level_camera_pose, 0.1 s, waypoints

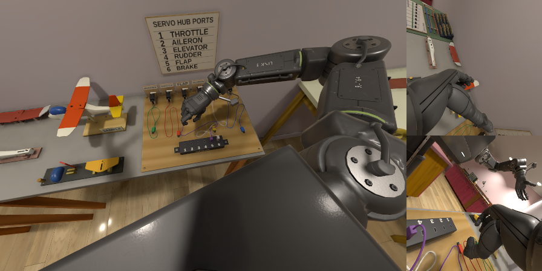R -49 401 278, -38 91 -18, -66 -40 -63, 16, tips 14 19 91, 14 59 91, 5 37 63, -9 34 55, -18 33 50. L -366 128 211, 33 25 91, 88 -43 -20, 81, tips 13 10 103, 18 -89 104, 3 -89 105, -11 -90 102, -24 -88 86. Base. Head -26 60. Camera 489, 0 87 49, 100 0 0
R488600319462591482434460437016t500500500i500500500m500500500r500500500l500500500 L408532303533525591588457480081t500500500i500500500m500500500r500500500l500500500 B500500500 E500500

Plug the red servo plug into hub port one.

R480603322472593477420464451011t500502500i500499500m500500499l501500500 E500499
